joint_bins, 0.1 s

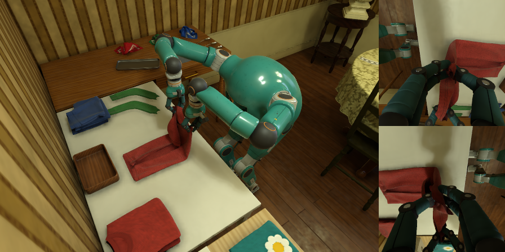R joints 138 61 -77 105 113 -91 -104, 472 -68 170, 2 9 -100, -100 0 -2, 0, tips 0 -12 145, 12 0 146, -12 1 147. L joints 132 61 -70 107 -70 94 79, 464 71 167, 2 -9 -100, 100 -1 2, 0, tips 0 24 143, 12 8 142, -12 9 142. Torso joints 315. Base. Camera 882 732 958, -36 -61 -71, -85 52 -1

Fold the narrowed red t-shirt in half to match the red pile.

128 129 129 133 129 129 132 0 128 128 128 128 128 128 128 128 128 128 129 129 133 129 127 132 0 128 128 128 128 128 128 128 128 128 128 133 128 128
